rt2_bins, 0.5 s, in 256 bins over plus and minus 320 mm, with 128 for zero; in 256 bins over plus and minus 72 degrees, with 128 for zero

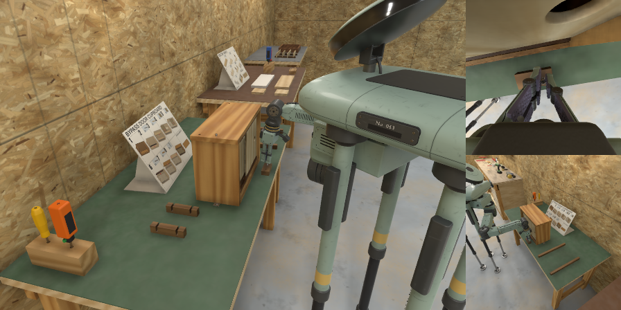R 694 -156 56, 12 6 -99, 47 -88 0, 8. Base. Camera -295 719 731, 74 -51 -45, -58 -82 -2

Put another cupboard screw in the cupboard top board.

0 130 124 173 128 128 126 255 128 128 128
